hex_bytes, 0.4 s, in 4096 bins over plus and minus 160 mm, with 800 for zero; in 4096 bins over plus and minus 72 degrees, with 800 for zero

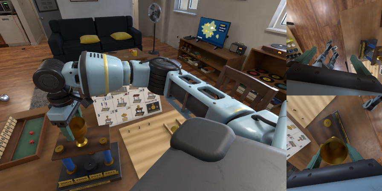R -240 386 328, 0 100 0, -1 0 -100, 74. L -351 215 -110, -1 100 -1, 7 1 100, 110. Base. Head -46 37. Camera 1415, 0 60 80, 100 0 0

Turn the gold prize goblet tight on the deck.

8058078017FD7FFD355E7800800800800800800000800800800800800
